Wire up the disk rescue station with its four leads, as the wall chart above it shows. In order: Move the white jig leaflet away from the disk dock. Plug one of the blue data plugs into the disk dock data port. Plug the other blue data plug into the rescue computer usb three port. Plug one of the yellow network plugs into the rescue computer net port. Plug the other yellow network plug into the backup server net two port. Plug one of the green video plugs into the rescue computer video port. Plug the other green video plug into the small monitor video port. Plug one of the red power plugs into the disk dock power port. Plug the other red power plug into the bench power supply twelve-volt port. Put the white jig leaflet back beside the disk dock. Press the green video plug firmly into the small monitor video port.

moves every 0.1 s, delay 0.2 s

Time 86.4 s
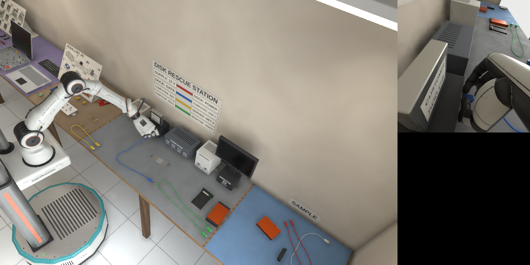C547 R462881588526592528568503427000t518553653i525585658m509564589r486562579l468559572e363748547

R495499493498498499500t500497500i500503500
R491500486497497499500t500496500i500504500
R488504483t502497500m500499505r500498503l501498503
R490507484t504497501i499501499m500498510r500499505l501498505
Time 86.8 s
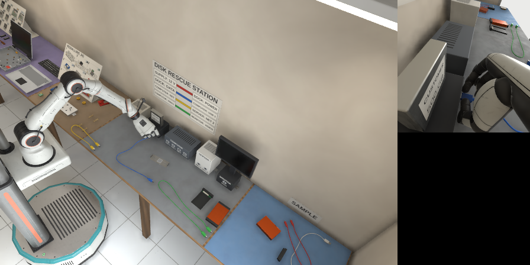C547 R460881586526593527570501428005t518549653i526587658m509564589r486562579l468559572e362746546

R494505490t504498501i499499499m500497511r500497510l501498508
R498501496t503498501m500500508r500499506l501498506
R499499499t502499501m500500506r500501505l500500504
Rr500500503l501500502
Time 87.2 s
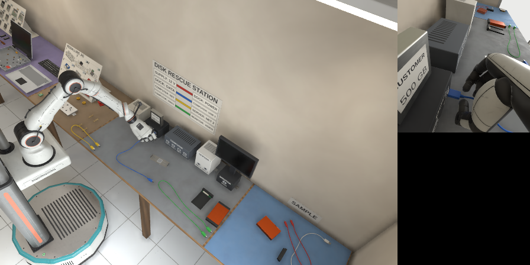C547 R457883581526593527570500429008t522546654i525589657m509561600r486559587l469557579e362745544

Rt501504500i500496500m500500503r500498505l501499504
Rt501505500i501495500
Ri501495500
Rt500503500i500494500
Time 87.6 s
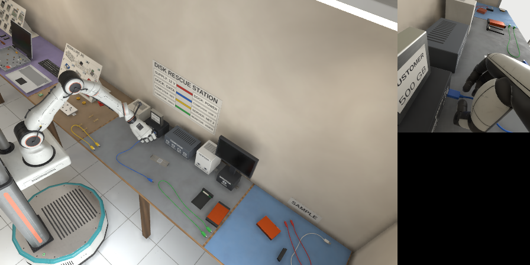C547 R457883581526593527570500429006t524547655i525587657m509562605r486558593l470555584e362745544

Rt500498500i500495500
Ri501494500
Ri501494500
Ri501494500
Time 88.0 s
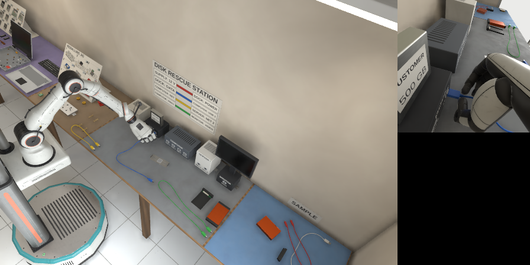C547 R457883581526593526570500429001t524549655i526581657m509562605r486557594l470555585e362745544

Rt501510497i501493496m500500498r500500498l500501499
R499499499500500499500t502520492i503486490m500500496r500500496l501501497
Rt504529485i505477483m500499495r500500496l501501496
R500500499t505531483i506476482m500500495r500500496l501501496
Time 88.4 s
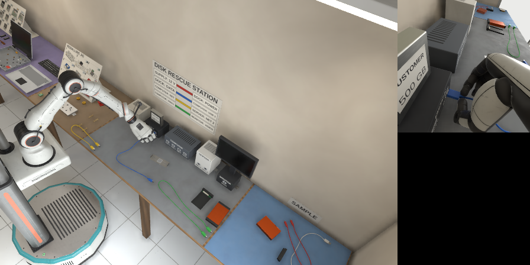C547 R457883581526593527570500429000t524549655i527575657m509562604r486557593l469556584e362745544

Ri505477484m500500495r500500496l501501496
R502500500m500500496r500501496l501501497
R503499501t505531482m500500496r500501496l500501497
R505499503i506476483m500500496r500501496l500501497
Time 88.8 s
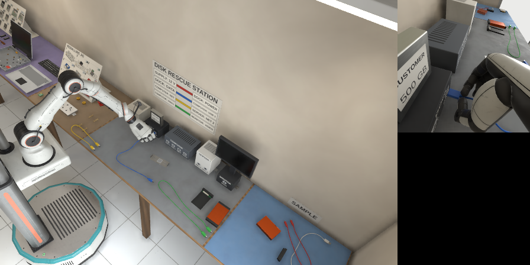C547 R457883581527593527571500429000t524550656i527573655m510562598r486557588l470557579e361745544

R506499504i505476483m500500496r499501496l500501497
R507498505m500501496r499501496l500501497
R508497507
R509497508m499502498r500502498l500501498
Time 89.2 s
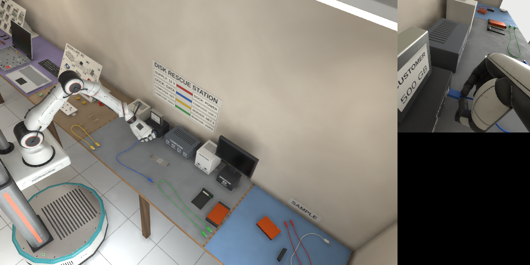C547 R457883581526593527571500429000t523550656i527574656m510562592r486559582l469559574e362745545

R509496509
R509495509
hold
hold
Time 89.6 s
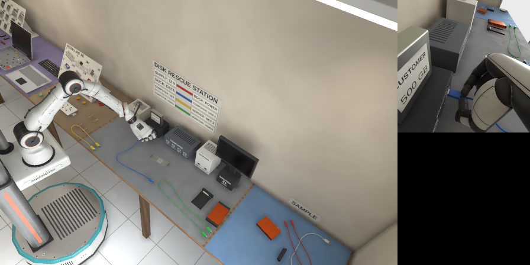C547 R457884581526593526571500429000t523550656i527574656m509564590r486560580l469560572e362746545

hold
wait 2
R508494509
R507493508
R507493509
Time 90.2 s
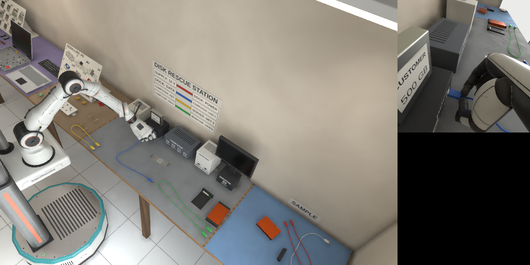C547 R457883581526593526571500429000t522550656i527574656m509564589r486561579l469560572e362746545

R507492510
hold
R507494509t506527483i506475483m500500499
hold
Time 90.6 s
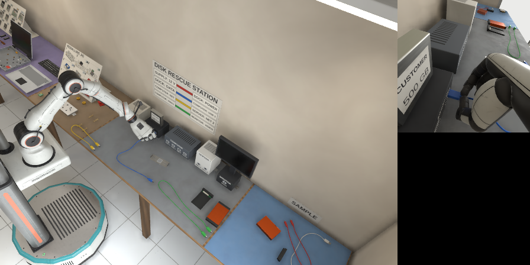C547 R458883582526593526570500429000t523554654i527573655m509564589r486561579l469560572e362745545

hold
R503495505
R500495502t505519489i504484489m500500503r500500502l501499502
R500495501t503501497i500504497m500499506r500498508l501498503
Rt501486500i497520500m500496511l501497510
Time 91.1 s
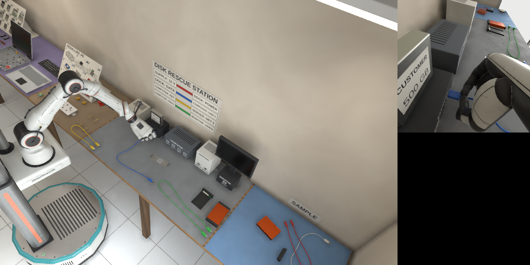C547 R458882582527593526570500429000t523554655i527573656m509564589r486561580l469560572e361745545

R500494501t501481502i497523501m500499512r500498510l501498506
R500494500t501480503m500500508l500499503
R498491498500502500500t501491500i499506501m500502505r500499504l500500502
R496486496500505500500t500500499m500500503r500500502
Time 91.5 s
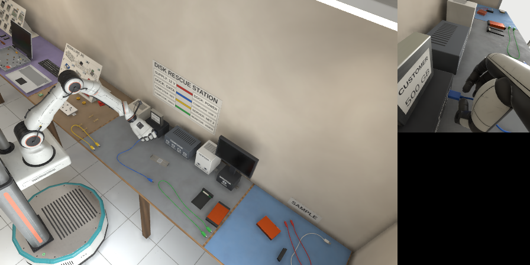C547 R458881582527593527570500429017t524539656i524594656m509561602r486558591l470556581e361744544

R495479492500508500500t500503499i500499500l500500502
R494475486500511501500l501500502
R495477475500513501500
R497481464499515500500l501499502
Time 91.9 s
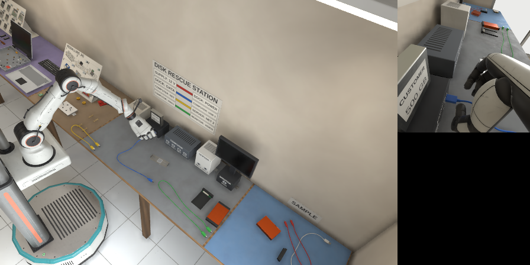C547 R456874579530592524563500423022t524536655i524597657m509562606r486557594l469556583e357739542

R499484457499516500500
R499484454500517501500
R498486452500518501500
R497490450499518501500
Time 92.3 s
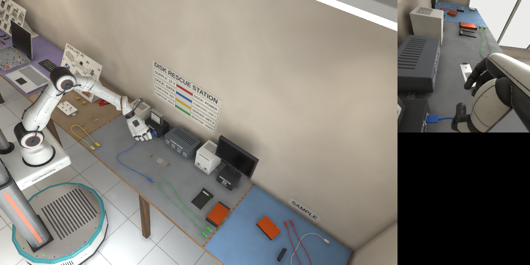C547 R456866563534592517544500410021t524537655i524596656m509562606r486557594l470555585e355735536

R497495449499518501500
R497500451499518500500
R496506451499519500500
R495510452499518500500
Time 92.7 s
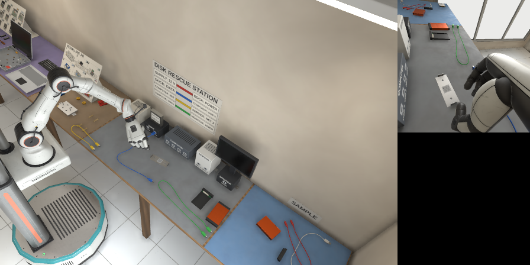C547 R455862542537593508519501402021t524537655i524596656m509562606r486557594l470555585e356733530

R495513452499518500500
R494516452499518501500
R495515456499517501500
R495513461500516500500
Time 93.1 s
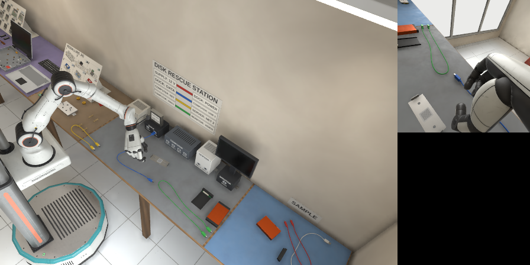C547 R454867520538593497492500400021t524537655i524596656m509562606r486557594l470555585e362736526

R497509471500511500500
R497506481499507500500
R498502491499504500500
hold
